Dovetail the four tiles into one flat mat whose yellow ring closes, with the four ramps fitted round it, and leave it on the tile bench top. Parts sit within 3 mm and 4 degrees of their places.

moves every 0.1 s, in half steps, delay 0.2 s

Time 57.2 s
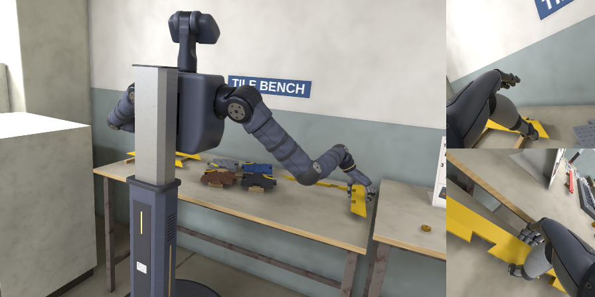C515 R659632562505600508593499462050t515513624i521578625m504579625r488579621l473582609e582589505 L471595660533564569511570429096t515512623i521394624m504394625r487393622l472396602e377574618

R498510500
R496508501
R496504503
R496502503
hold
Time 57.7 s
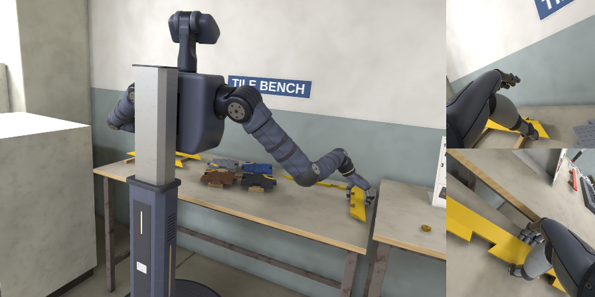C515 R659636562505599509593499463050t515513624i521578625m504579625r488579621l473582609e581590505 L471595660533564569511570429096t515512623i521394624m504394625r487393622l472396602e377574618

R498500502
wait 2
R498498502
R498496502500498500500
hold
R500498500
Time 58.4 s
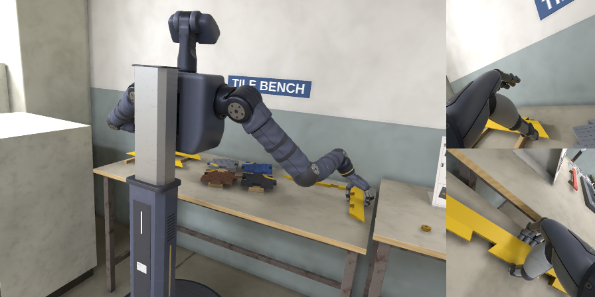C515 R659636562505599509593499463050t515513624i520578625m504579625r488578621l473582609e580591505 L471595660533564569511570429096t515512623i521394624m504394625r487393622l472396602e377574618

hold
R498500500
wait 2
Rt500517498i500491499m500494499r500498500l500499500
Rt500506500i500497500m500498500r500499500
Rt500499500i500501500m500501500r500501500l500501500
R500500498t500498500i500502500m500502500r500502500l500503500
R500500500t500497500i500503500m500503500r500503500l500505500
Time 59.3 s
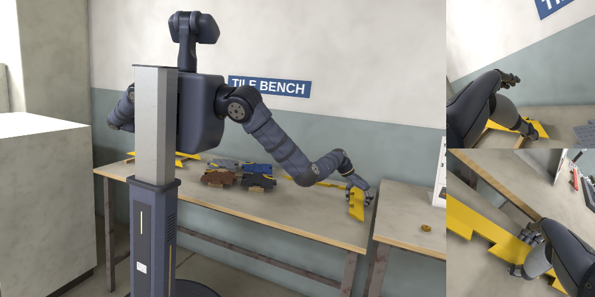C515 R659636562505599509593499463052t516513624i521579625m504579626r488579622l473581609e580591505 L471595660533564569511570429096t515512623i521394624m504394625r487393622l472396602e377574618

R500500498t500496500i500504500m500504500r500505500l501502500
R500500498t499493500i500508500m500508500r500509500l500506499
hold
hold
hold
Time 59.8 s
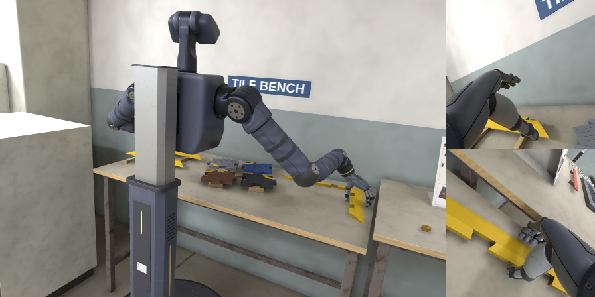C515 R659636562505599509593499464065t515507624i521587625m504587626r488587622l473588609e580591505 L471595660533564569511570429096t515512623i521394624m504394625r487393622l472396602e377574618

Rl500501500
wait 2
R496478503 L509504495496506501500
R491458505500498498500 L521508491492514503500
R469448521499490494500 L530512485489520506500
R445452537499482492500 L536514482487526508500
R427458550500476490500 L541518479485530508500
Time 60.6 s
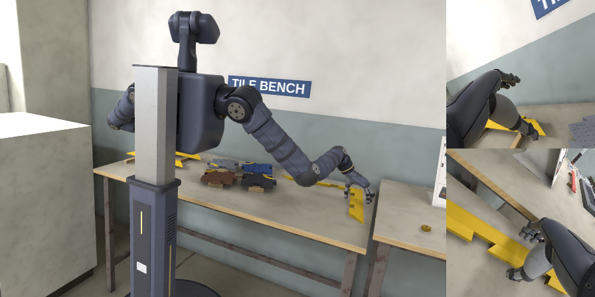C515 R658632563505599509593498464070t515504624i521589625m504589626r488589621l472591608e581590504 L473596659536566566507568427096t515512623i521394624m504394625r487393622l472396602e377574618

R419462555502474488500e488510486 L545520479485532508500
R415466556504474487500e488510488 L549520476487534510500
R417466555504474487500 L551520474493534509500
R415466556504474487500 L553520474499536506500
R415466556504472487500 L552520472503536504500e512498510
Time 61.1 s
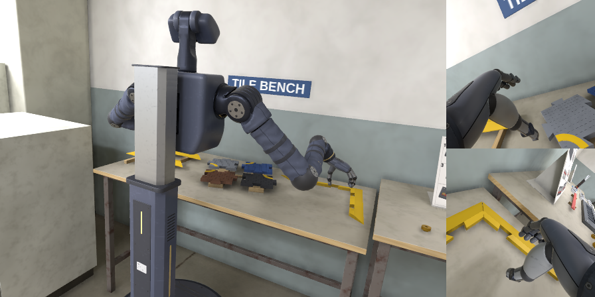C515 R639620576514598512598488484070t515504624i521589625m504589626r488589621l472591608e578593500 L485601652545577546481558421096t515512623i521394624m504394625r487393622l472396602e378571620

R415466556506472489500 L548516468507536503500
R417466555506474489500 L543510465509536505500
R417466555506474489500e493508517 L536506460507536507500
R417466555506474489500e495506519 L529504455506534511500
R417466555508472489500e491508524 L523504452502532516500
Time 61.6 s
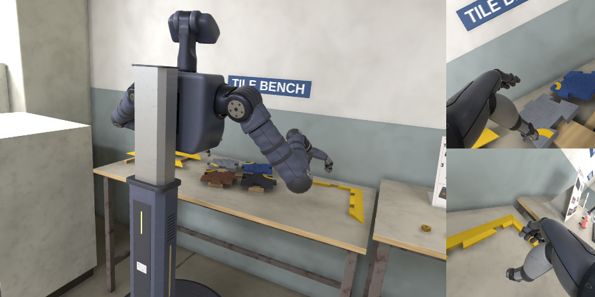C515 R617611591522595521597476507070t515504624i521589625m504589626r488589621l472591608e574596503 L498606644553578532453559434096t515512623i521394624m504394625r487393622l472396602e381571623

R417464553509472491500e490508526 L518504449499530518500
R417466553509474491500e488508528 L515506451495528523500
R419466555511474490500e487508532 L513510453494526525500
R425470552511474492500e486508530 L512514458494526525500
R434472545509478493500e490506530 L512518460494524527500
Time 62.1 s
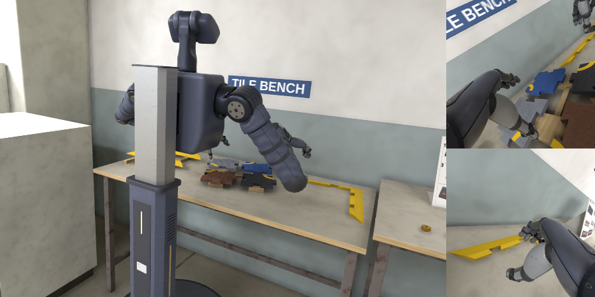C515 R595601607525591533589465529070t515504624i521589625m504589626r488589621l472591608e572598510 L504607630548586518428551452096t515512623i521394624m504394625r487393622l472396602e385567627

R449478534507484495500e491502524 L512522460492522528500
R465484524506488497500 L512526462492522528500
R483492511 L513528464492522529500
L513530464492522529500
L511530466492520528500
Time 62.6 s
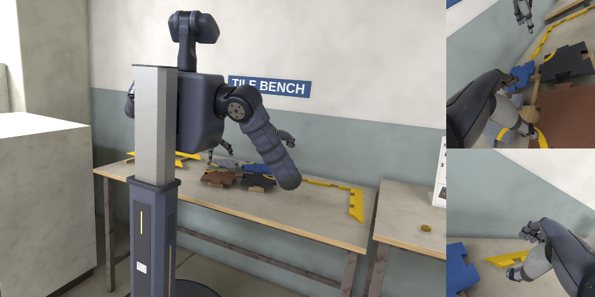C515 R580595618524587544581457541070t515504624i521589625m504589626r488589621l472591608e569599517 L506613619528596504409528468096t515512623i521394624m504394625r487393622l472396602e395561635

L510528472493516523500
R500500500 L507522479495512519500
L504516485496508513500
hold
L500502498500502502500
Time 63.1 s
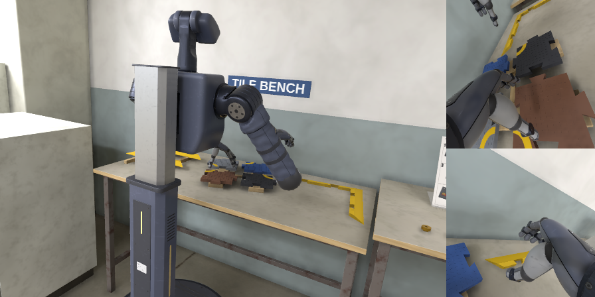C515 R579594618524587544580457541070t515504624i521589625m504589626r488589621l472591608e569599517 L508621610505600496402504483096t515512623i521394624m504394625r487393622l472396602e409557641

R500500498 L500500500
L502500500
hold
hold
Lt500501500i500498500
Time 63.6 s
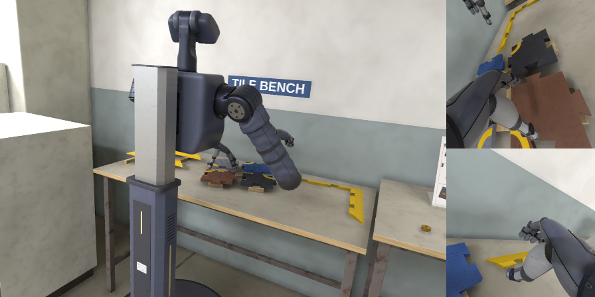C515 R579594618524587544580457541070t515504624i521589625m504589626r488589621l472591608e569599517 L508622609502600495401501485096t515512623i521394624m504394625r487393622l472396602e411556641

Lt500507497i500492496m500495498r500498499
Lt498514492i500486492m500487492r500491495l500495497
Lt500519488i500481487m500484489r500488492l499491494
Lt500517488i500481486m500485489r500480486l498484486
Lt501511490i500489490r500486489l498484485
Li500494494m500492494r500491492
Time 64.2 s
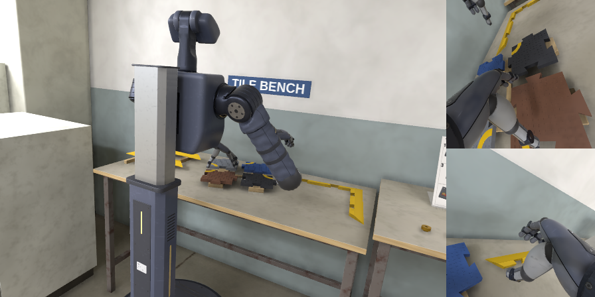C515 R579594618524587544580457541070t515504624i521589625m504589626r488589621l472591608e569599517 L508622609502600495401501485096t514525616i521382619m504382618r487385617l472392600e411557641

Li500498497r500496496
Lm500497497l499497497
L498508500
L498522502
L498534502e502512498
